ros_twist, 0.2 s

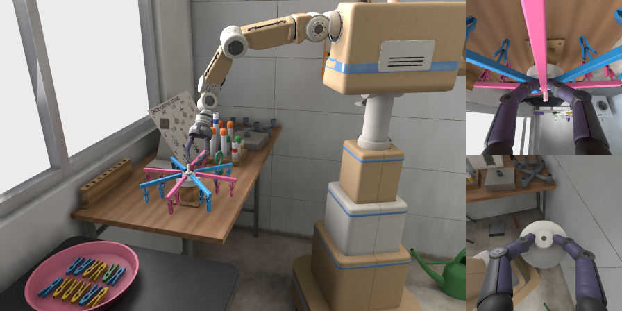R 339 -119 234, 49 58 -65, 76 -64 0, 27, tips 0 -22 146, 0 21 147. L -63 734 131, -54 26 -80, -39 -92 -3, 5, tips 0 10 145, 0 -11 145. Base. Camera -1266 728 648, 92 -11 -38, -12 -99 -1

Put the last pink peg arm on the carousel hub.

right_twist: {linear: {x: 0.000, y: 0.000, z: 0.000}, angular: {x: 0.00, y: 0.00, z: 0.00}}
right_gripper: {position: 0.012}
right_thumb: {thumb_x: 0.000, thumb_y: 0.000, thumb_z: 0.000}
right_index: {index_x: 0.000, index_y: 0.000, index_z: 0.000}
left_twist: {linear: {x: -0.002, y: 0.003, z: -0.019}, angular: {x: 0.00, y: 0.00, z: 0.00}}
left_gripper: {position: 0.000}
left_thumb: {thumb_x: 0.000, thumb_y: 0.000, thumb_z: 0.000}
left_index: {index_x: 0.000, index_y: 0.000, index_z: 0.000}
cmd_vel: {linear: {x: 0.000, y: 0.000}, angular: {z: 0.00}}
